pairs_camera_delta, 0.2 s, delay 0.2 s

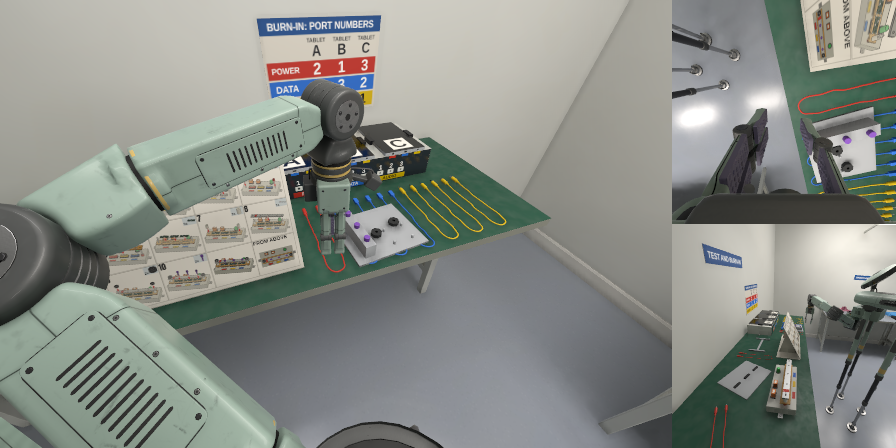R -10 25 535, -1 75 66, -12 -65 75, 42. Base. Head 23 41. Camera 534, 0 -75 -66

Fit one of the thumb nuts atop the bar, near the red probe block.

position x=+59 y=-30 z=+78 rotation rx=+0.8 ry=-8.9 rz=-8.4
